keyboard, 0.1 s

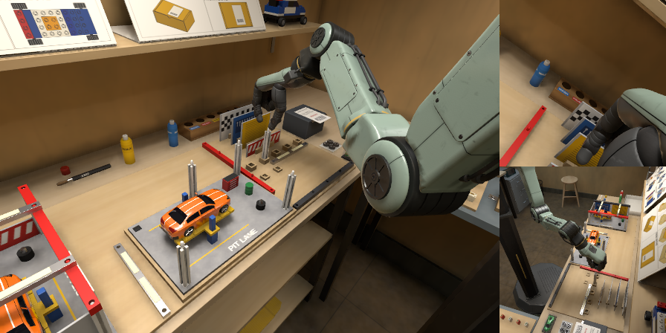R 73 334 703, -4 100 4, -66 -6 75, 14, tips 19 33 149, 21 79 150, 8 53 89, -13 48 79. Base. Camera 1292, 5 57 82, 100 -8 0

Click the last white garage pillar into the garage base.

> d3 f3 w4 x1
